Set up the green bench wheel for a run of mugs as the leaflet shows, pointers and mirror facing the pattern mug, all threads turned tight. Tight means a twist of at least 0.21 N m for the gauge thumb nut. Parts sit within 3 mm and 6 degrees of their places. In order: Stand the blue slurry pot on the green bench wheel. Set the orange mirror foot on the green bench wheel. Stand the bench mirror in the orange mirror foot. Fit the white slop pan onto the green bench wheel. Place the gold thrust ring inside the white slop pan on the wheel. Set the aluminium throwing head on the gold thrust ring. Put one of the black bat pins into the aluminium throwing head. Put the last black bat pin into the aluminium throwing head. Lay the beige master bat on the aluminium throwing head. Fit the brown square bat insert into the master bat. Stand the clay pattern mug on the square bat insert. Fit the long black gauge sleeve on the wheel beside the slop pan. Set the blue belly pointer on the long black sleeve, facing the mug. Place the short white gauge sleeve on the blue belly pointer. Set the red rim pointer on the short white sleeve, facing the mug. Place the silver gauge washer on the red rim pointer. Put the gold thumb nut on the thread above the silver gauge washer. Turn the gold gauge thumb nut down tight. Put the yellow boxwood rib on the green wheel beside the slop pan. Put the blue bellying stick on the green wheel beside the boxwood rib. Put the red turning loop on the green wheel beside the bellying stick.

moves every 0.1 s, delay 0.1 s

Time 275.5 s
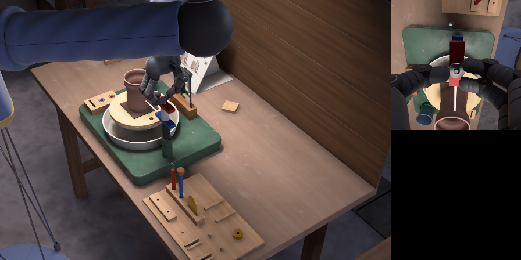C541 R476766590500600503417502444014t500480659i515517661m485515660e503643491

R498509500
R498508500
R498504501m500500501
hold
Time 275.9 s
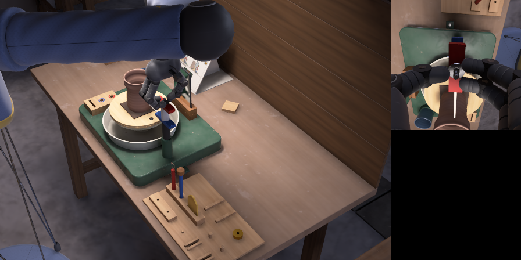C541 R476769590500600503417502444014t500480659i515516660m485516660e503646491

hold
hold
Rt500501499i500499499
Rt500501500i500501500
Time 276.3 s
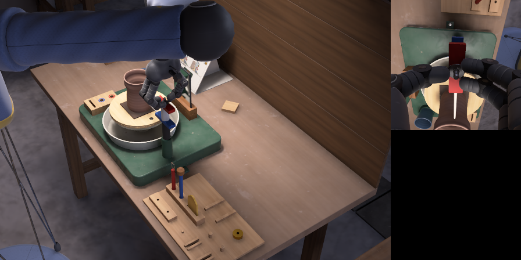C541 R476769590500600503417502444014t500480659i515516660m485516661e503646491

Rt500498500i500502500m500502500
Rt500497500i500503500m500504500
R499499500t500494500i500506500m500507500
Rt500496500m500506499
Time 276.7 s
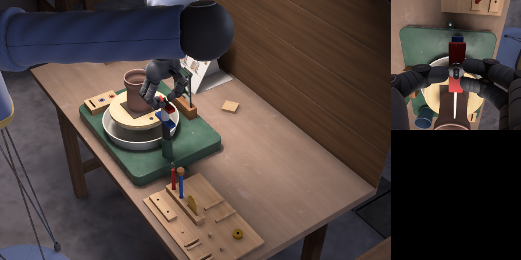C541 R476769590500600503417502444019t500477659i515519660m485519661e503646491

Ri500504500
hold
hold
hold
R498491500t500494500i500507500m500507500
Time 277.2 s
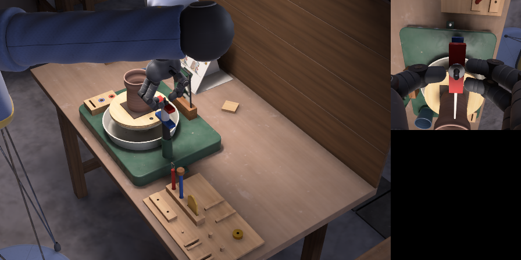C541 R476769590500600503417502444026t500475659i515523660m485523660e503646491

R498476500
R504473493499496500500e495485485
R514485478499489500500e492492473
R522497467499484500500e491501460
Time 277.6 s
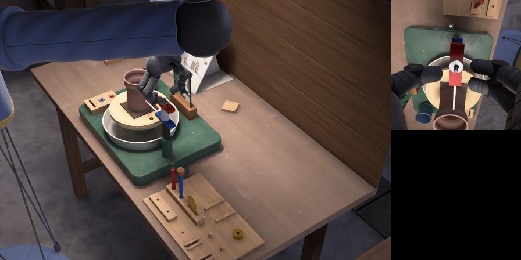C541 R479761586500600503421502438038t500469659i515529660m485530660e501641485

R526504462499482500500e490507456
R527506461499482500500e489509458
R526507461499482499500e488510459
R526509462499482499500e487508461
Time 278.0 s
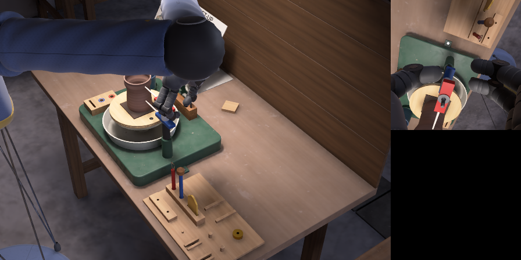C541 R491764569499600502441501419039t500469659i515530660m485530660e496644467

R525515462499482499500
R525522463499484499500
R524529465499487499500
R522535467500489499500e491518478
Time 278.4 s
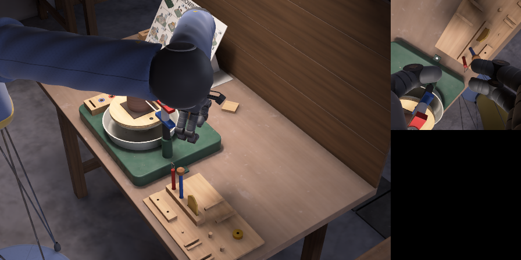C541 R504776551499600501464500407039t500469659i515530660m485530660e491650453

R521537469500490499500
R520537470500490498500
R520537470500490498500
R520536469500490499500
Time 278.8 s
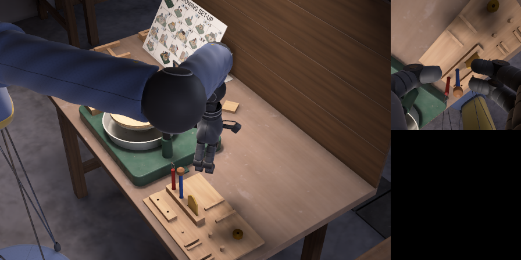C541 R513791539499600500477500403039t500469659i515530660m485530660e488657446

R520536469500490499500e495512490
R520537469500491498500
R521537471500491498500
R521537470500490499500
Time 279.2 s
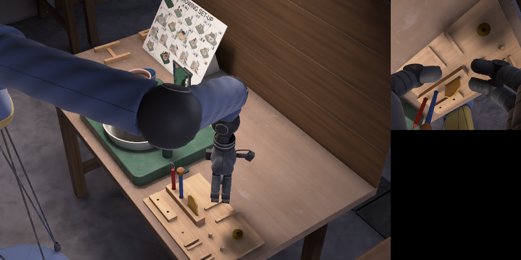C541 R523810524500600500494500400039t500469659i515530660m485530660e487663443

R521536470500490499500
R518533472500491498500
R515528477500493498500
R509518485500495499500
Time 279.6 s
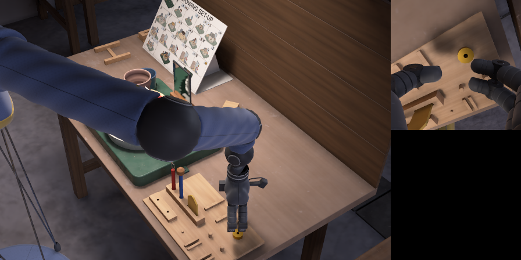C541 R531823513500600499505499400039t500469659i515530660m485530660e487668442

R503506494e495518493
Re495514493
hold
hold
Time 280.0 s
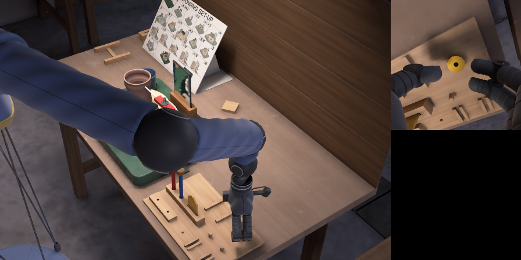C541 R532825511501600499507499400039t500469659i515530660m485530660e485672440

R499509502501500499500e501510502
R500518503e501518503
R499521501e501519504
R498517500e503513507
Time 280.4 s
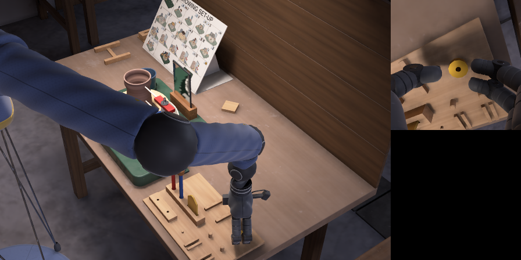C541 R532832512501600500507500400039t500469659i515530660m485530660e485677441

R498510500
R499502501
hold
Rt500506500i500496500m500496500
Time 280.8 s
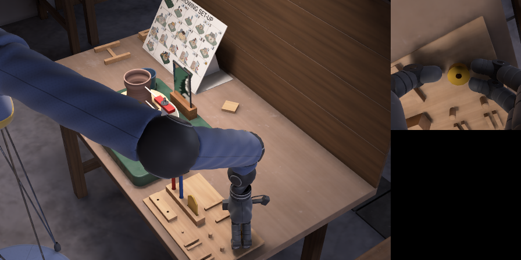C541 R532835512501600500507500400039t500469659i515530660m485530660e486678442

R499498500500501500500t500507500i500489500m500488500
Ri500489500m500489500
Ri500495500m500495500
Ri500496500m500502500
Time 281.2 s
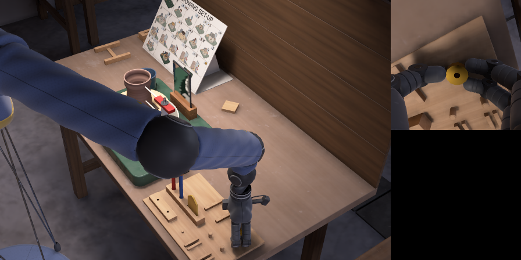C541 R532835512501600500506500400023t500475659i515521660m485521660e486679442

Rt500499499i500498499m500498499
Rt500504497i500494497m500493497
Rt500506496i500493496m500491496
Rt500504497i500496498m500495498
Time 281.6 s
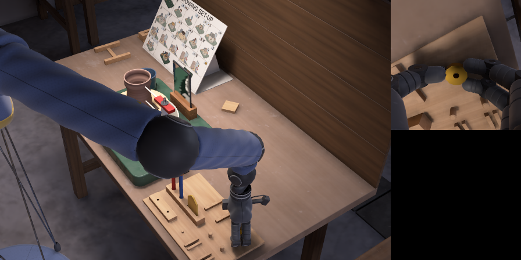C541 R532835512501600500506500400020t500476657i515518659m485518659e486679442

Rt500504498
Rt500506498i500495499m500494499
hold
hold
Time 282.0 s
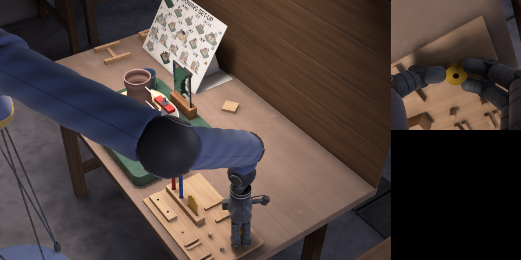C541 R532835512501600500506500400020t500476657i515517659m485518660e486679442

Rt500505499i500496499
Rt500504499m500495498
R499496500i500497499
R499492500t500503499m500496498
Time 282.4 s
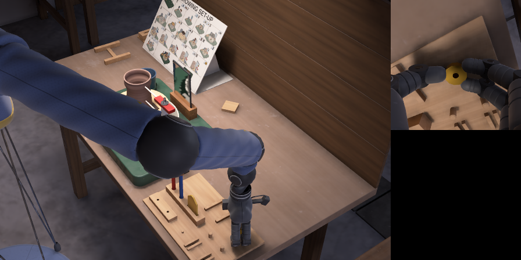C541 R532834512501600500506500400020t500475658i515517660m485518660e486678442

R499488500i500498500
R499487501
R495483505500498500500t500503499m500497499
R489476514500495500500i500498499
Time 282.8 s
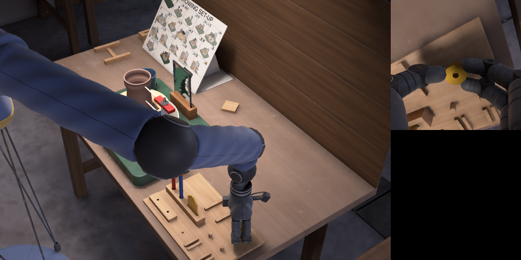C541 R531828514501600501509500400020t500475659i515518661m485518660e485676440

R484469522500492500500
R480462527500490500500
R477458530500489501500e503484503
R477457530500488501500
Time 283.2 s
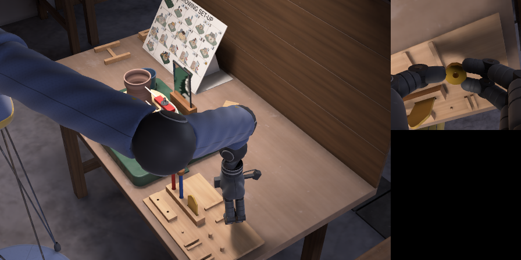C541 R523812525502600501523501403020t500475659i515518661m485518660e485671439

R478458531499488500500
R477458530499489501500
R478457531500489501500
R477458531500489501500
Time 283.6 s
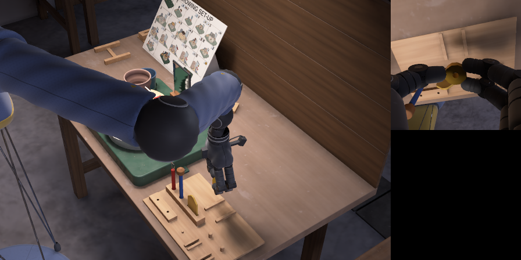C541 R513794538502600502540501408020t500475659i515518661m485518660e486665442

R477458532500489501500e509483517
R477458531500489501500
R477458531499488501500
R476459531499487501500
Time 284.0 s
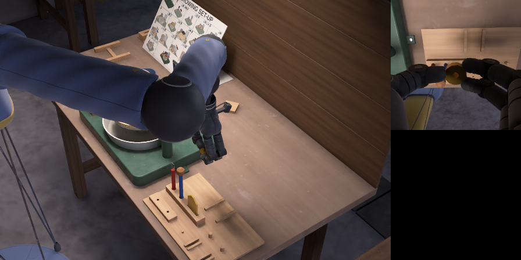C541 R504777551501600502555500416020t500475659i515518660m485518660e490658449

R476462534500486501500
R474468536500484501500e512483529
R473475538500482501500e513476536
R473483538500481501500e512472538
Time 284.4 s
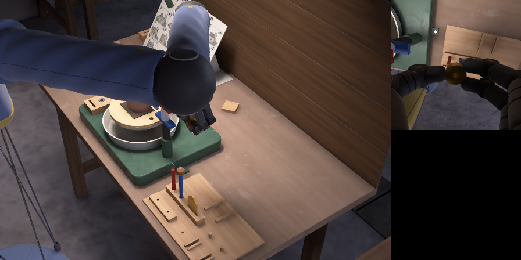C541 R493765567501600502574501433020t500475659i515518660m485518660e495649461

R474489536500482500500e511481536
R474490534500481500500e510490533
R475491533500481501500e509492534
R475491534501481501500e507491536
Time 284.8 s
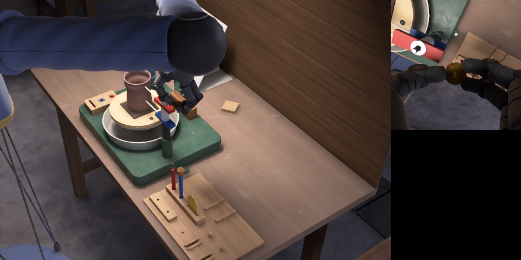C541 R483761581500600502590501456020t500475659i515518660m485518660e500642479

R477493531501483501500
R481498525500487501500
R487502516500492501500
R494501507
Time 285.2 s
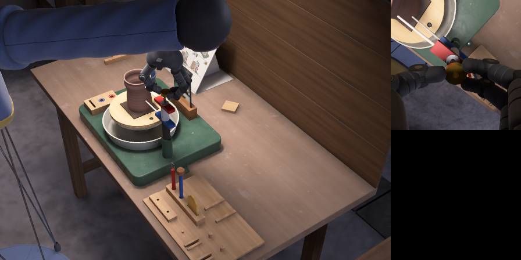C541 R476761590499600501596501471020t500475659i515518660m485518660e502640492

R498499501501499500500
hold
hold
R499501500500500501500
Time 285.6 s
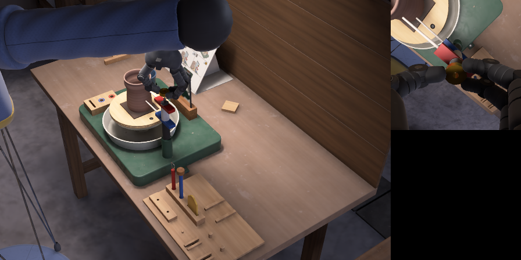C541 R476761591499600502596502472020t500475659i515518660m485518660e502640492

R499503499499500502500
R499503499499500502500
R498503499
R498503499
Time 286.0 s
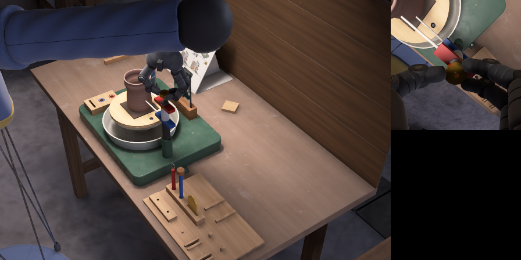C541 R476763590496600501596504473020t500475659i515518660m485518660e502641491

R498504500
R499507501
R499510501
R498507500
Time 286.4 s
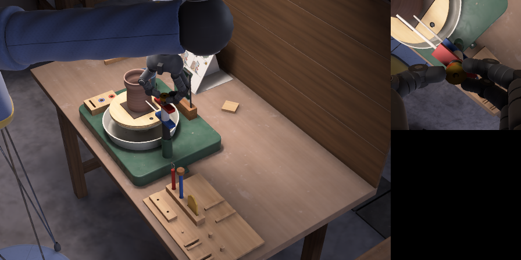C541 R476767590496600501596504473020t500475659i515517660m485518660e503644492

R498501500
hold
Rm500496498
R498499500500503500500
R498499500500519498500e499501501
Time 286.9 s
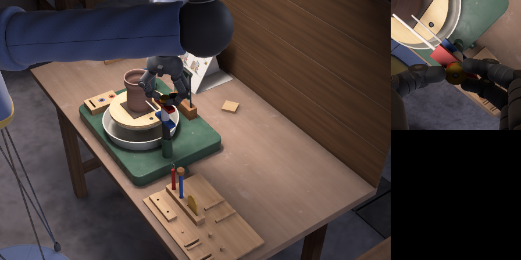C541 R476767590496600501596504471020t500475659i515517660m485518660e503644492

R497500500499535496500
R497500501499543497500
R497500501499546499500e501505501
R497500501500547500500i500497499m500495498
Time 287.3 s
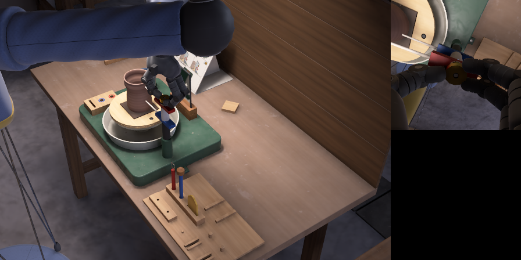C541 R476767590500600501570500428020t500475658i515518660m485518660e503645493

R498499501500547500500t500503499
R498499501500548500500e501508496
R498499501500548500500
R498499501500547500500e500505498
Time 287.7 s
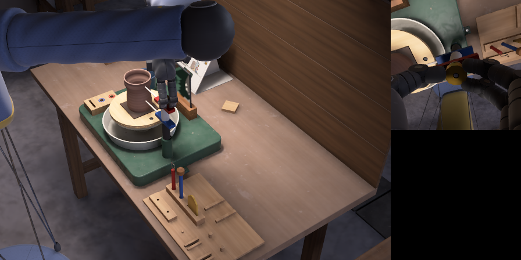C541 R476767590500600501497501400020t500475658i515518660m485518660e504647493

R498499501500547500500
R498499501500548500500
R498499501500548500500e500506497
R499499501500548500500
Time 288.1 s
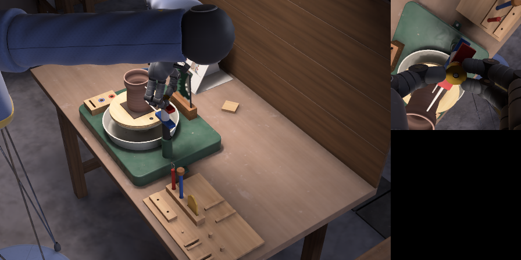C541 R476767590500600501439501421020t500475658i515517660m485518660e504649492

R499499501500547500500
R499499501500547500500e500505497
R499499501500548500500
R499499501500548500500
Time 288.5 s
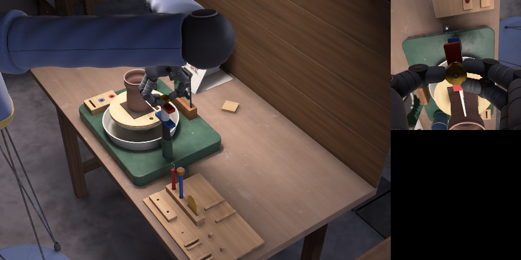C541 R476767590501600501401501489020t500475658i515518660m485518660e504651492

R499499501500547500500e500506497
R499499501500547500500
R499499500500548500500e500505496
R499499500500548500500e500500496
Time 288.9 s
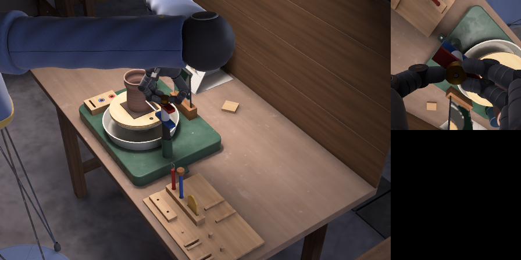C541 R476767590501600501417500556020t500475658i515518660m485518660e504653491

R499499500500546500500e499489500
R499499500500545501500e498490501
R498499500500546501500
R499499500500547500500
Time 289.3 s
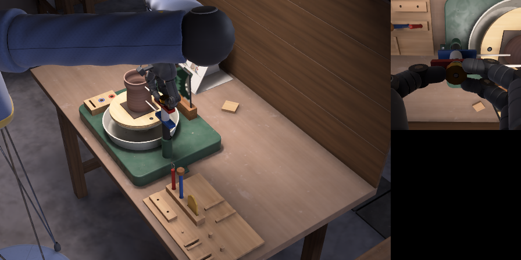C541 R476768590501600501472500596020t500475658i515517660m485518660e504650492

R499499500500548500500e500506497
R498499500500548500500
R498499500501547500500e499505496
R498499500501547500500
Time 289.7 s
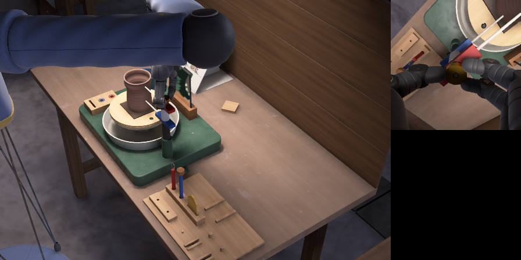C541 R476768590501600501542499591020t500475658i515517660m485518660e504652492

R498499500500546500500i500498499m500496498
R498499500500531500500t500501500i500499500m500498500
R498499500500512500500t500499500i500501500m500501500e500500496
Rt500498500i500502500m500502500
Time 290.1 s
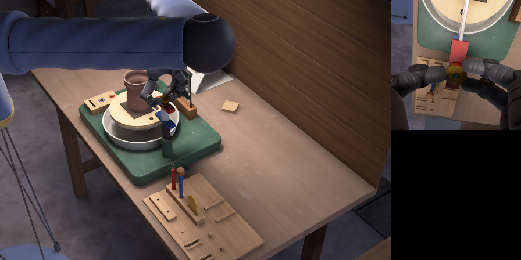C541 R476768590501600501578499563021t500475658i515518660m485519660e504653491

R498499500500500500500t500497500i500503500m500503500
Rt500495501i500504500m500504500
Rt500496500i500509500m500508500
Rt500498500i500510500
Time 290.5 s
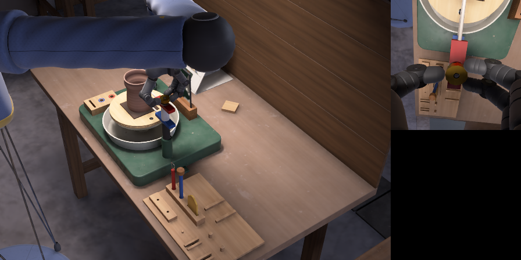C541 R476768590501600501578499562030t500471659i515522661m485523660e504653491

Ri500506500
Rt500501500i500502500m500501500
R498499500500499500500
R498499500500484500500
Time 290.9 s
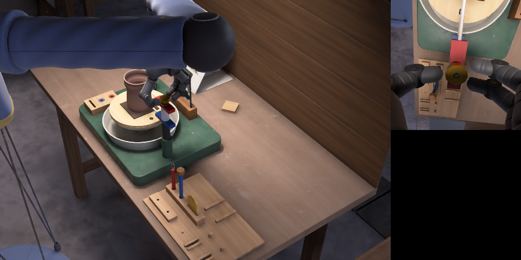C541 R476768590500600501578499563035t500471659i515529661m485528660e504653491

R499499500500465499500i500499500
R499498500500456499500e499497498
R499498500500454500500
R499498501500453500500e499496498
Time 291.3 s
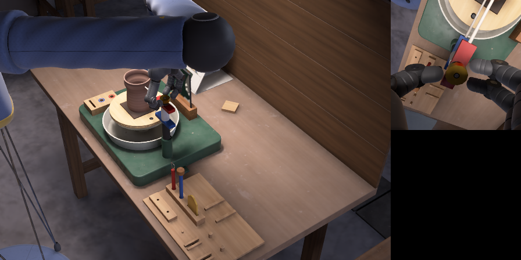C541 R476768590501600501537499593034t500471659i515528660m485527660e504652491

R499498501500453500500
R499499500500454499500
R499499500500454499500e499497499
R499499500499453500500
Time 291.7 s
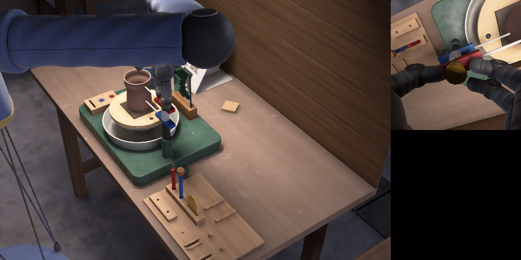C541 R476768590501600501469499595034t500471659i515528660m485527660e504650492

R499498501499453500500
R499499501500453499500e499495500
R499499501500452499500
R498498501500452500500
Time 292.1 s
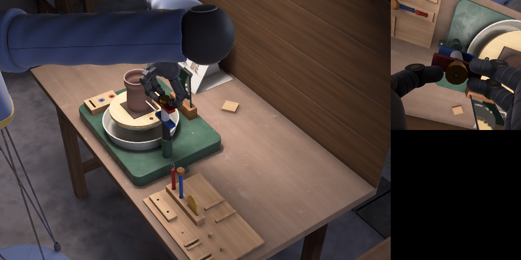C541 R477768590501600501414500551034t500471659i515528660m485527660e503647493

R498498501500452500500e499496499
R499499501500451500500
R498499500500451499500
R498498501500452499500e500498498
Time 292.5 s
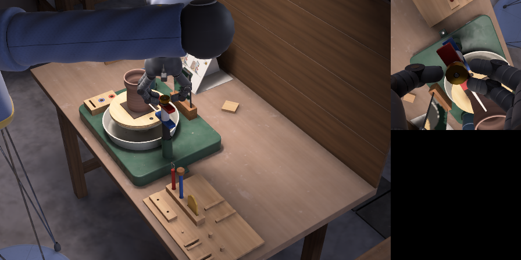C541 R476768590501600501404501471034t500471659i515528660m485527660e503646493

R498498501500452500500
R498498501500451500500e499495500
R498499500500451500500
R498498501500452499500e499495500
